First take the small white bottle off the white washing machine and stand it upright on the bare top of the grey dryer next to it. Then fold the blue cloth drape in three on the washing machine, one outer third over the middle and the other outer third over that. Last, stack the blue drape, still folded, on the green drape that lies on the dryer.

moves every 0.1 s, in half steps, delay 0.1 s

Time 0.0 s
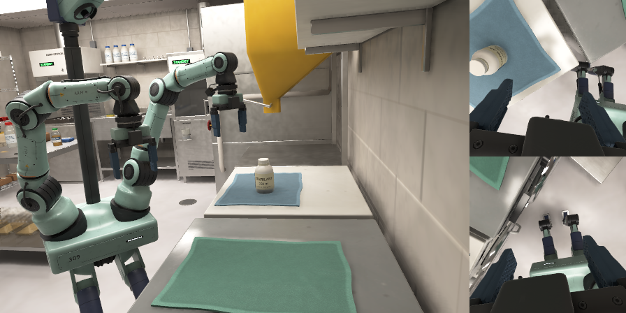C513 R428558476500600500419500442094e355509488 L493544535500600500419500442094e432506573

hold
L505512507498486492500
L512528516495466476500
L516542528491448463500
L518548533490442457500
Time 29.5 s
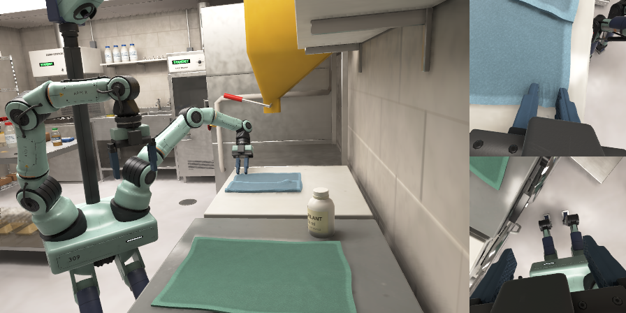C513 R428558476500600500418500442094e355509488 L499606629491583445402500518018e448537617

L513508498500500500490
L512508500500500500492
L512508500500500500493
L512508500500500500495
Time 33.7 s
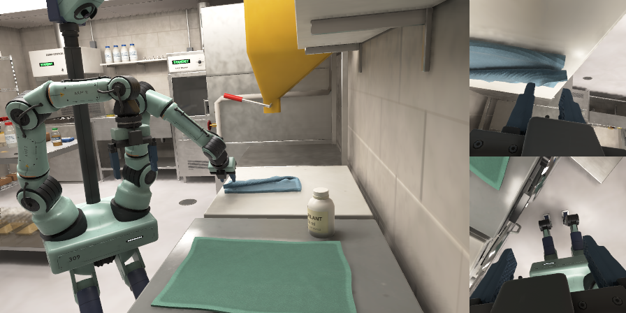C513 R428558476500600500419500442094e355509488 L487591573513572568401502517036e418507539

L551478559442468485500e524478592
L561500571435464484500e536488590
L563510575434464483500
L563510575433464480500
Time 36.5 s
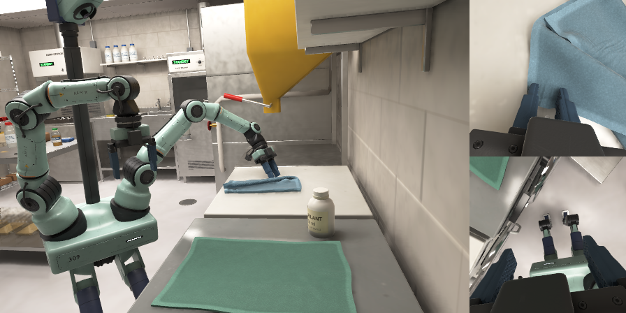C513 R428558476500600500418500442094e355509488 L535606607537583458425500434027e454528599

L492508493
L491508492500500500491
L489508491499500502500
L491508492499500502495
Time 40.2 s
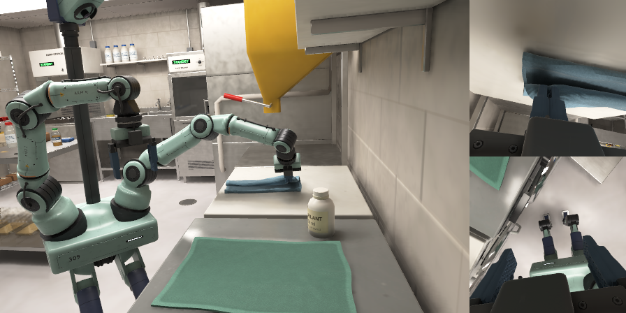C513 R428558476500600500418500442094e355509488 L546598564512574567401503515004e471543554

L512512459
L506506481508504502500
hold
hold
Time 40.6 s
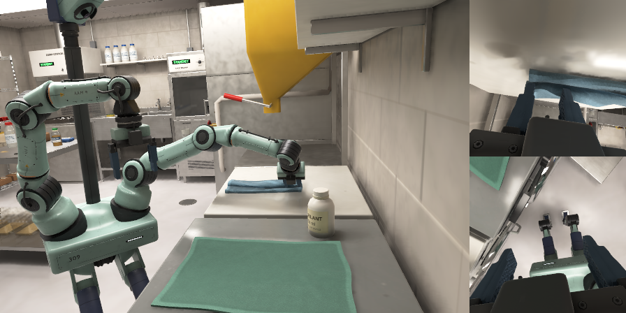C513 R428558476500600500418500442094e355509488 L548600559513569572402499519036e473549548

hold
hold
hold
hold
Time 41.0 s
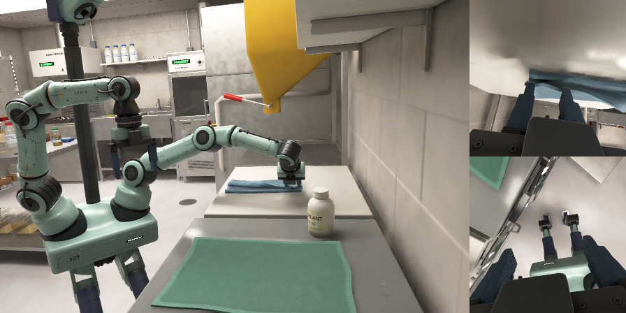C513 R428558476500600500418500442094e355509488 L548600559513569571402499519036e473549549

hold
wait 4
L497468489
L490440481497498498503
L468426487485486489500
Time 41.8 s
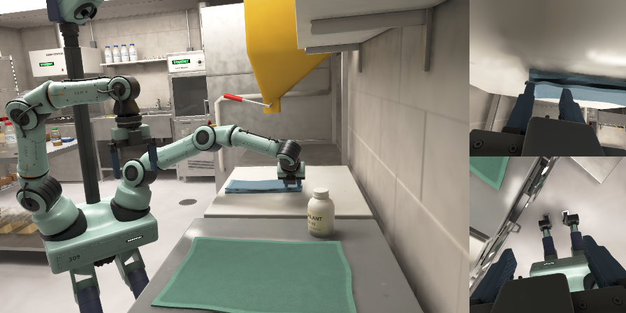C513 R428558476500600500418500442094e355509488 L547597558513569571402499519036e472548548

L442440504474472481503
L422466524464460475500
L413488536457454471500
L408502540454450472500
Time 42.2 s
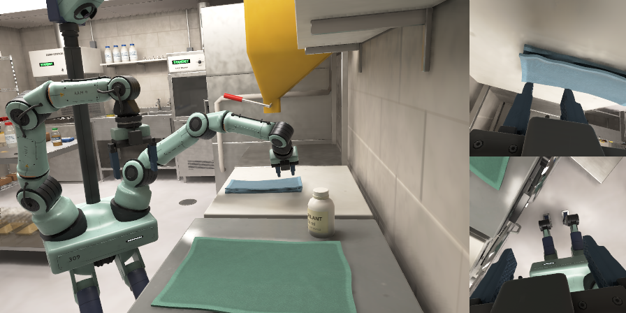C513 R428558476500600500418500442094e355509488 L535587560511580559401515497040e463529558

L408504540452450471505
L408506540454450472500
L410504541454450472500
L410504541454450472500
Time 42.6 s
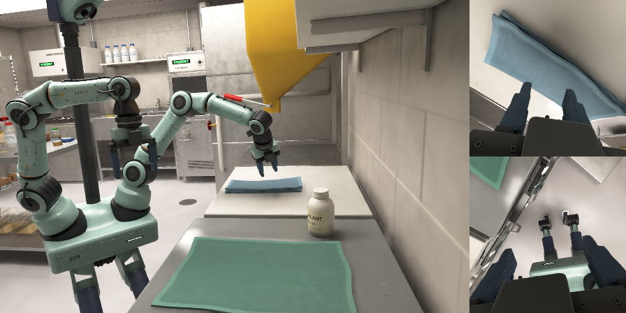C513 R428558476500600500418500442094e355509488 L521588566511591541410527466045e445513569

L413502540452450471504
L415502541453450469500
L415502541453450469503e373460517
L416500542455452470500e373470513
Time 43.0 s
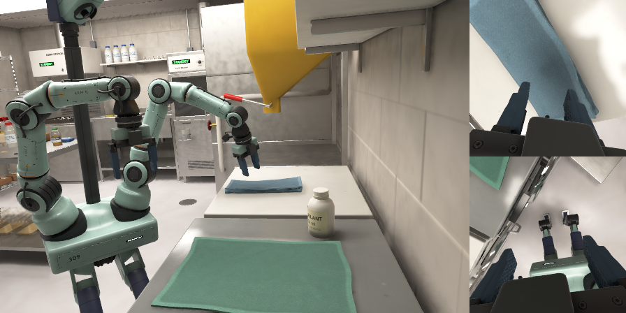C513 R428558476500600500418500442094e355509488 L506588573521596518431527433052e422503575

L416498542454452472500
L418498543454452472500
L418498543454452472504
L424498540459456472500
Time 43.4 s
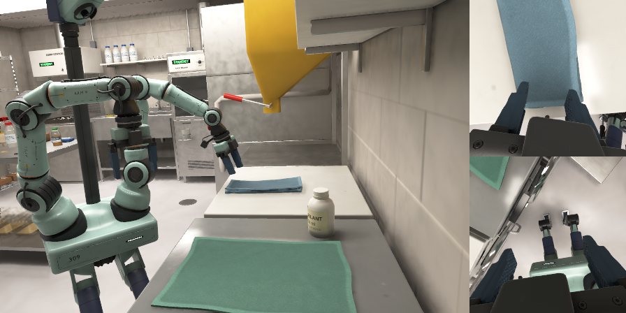C513 R428558476500600500418500442094e355509488 L491588581536593499460515410056e400500579

L436498535465462476500
L460498521477476484500
L482500511
hold
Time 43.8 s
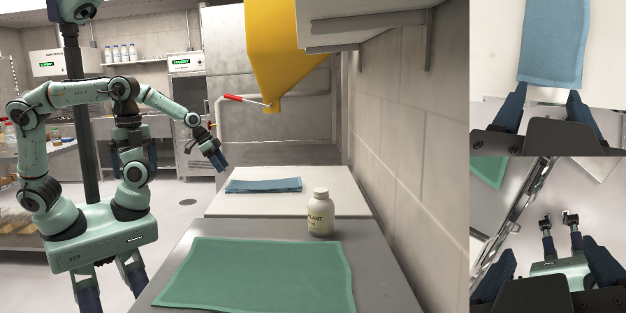C513 R428558476500600500418500442094e355509488 L481588586550586490481500402056e385502583

hold
hold
L516524493
L534550485501500503500
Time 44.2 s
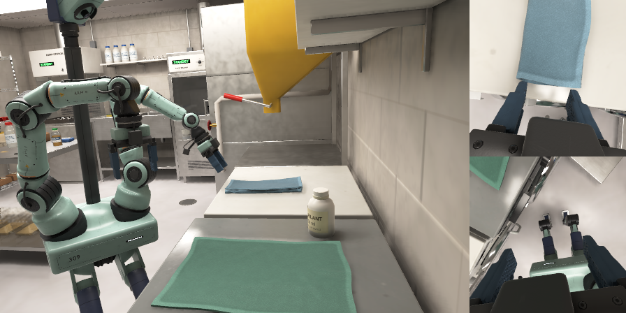C513 R428558476500600500418500442094e355509488 L481588586550586490481500402056e387502583

L549574479
L553578480
L543570485
L528554491
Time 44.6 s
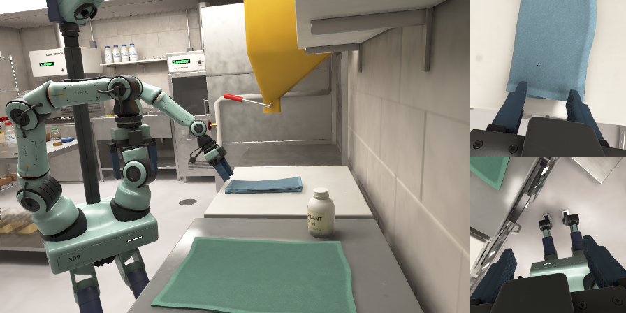C513 R428558476500600500419500442094e355509488 L489600583548587490481500402056e405502586

L516532495
hold
hold
L500504500500498500490
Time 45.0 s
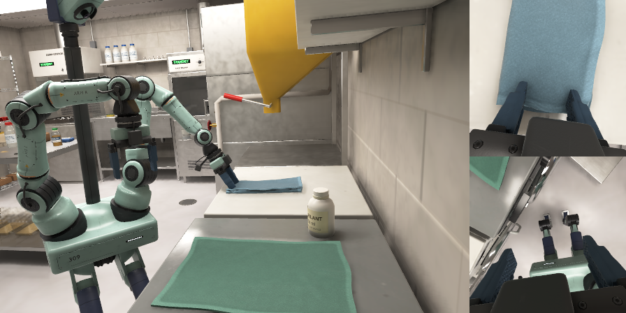C513 R428558476500600500418500442094e355509488 L492605582549587491481500402056e409502587

hold
L500504500502500501497
hold
hold
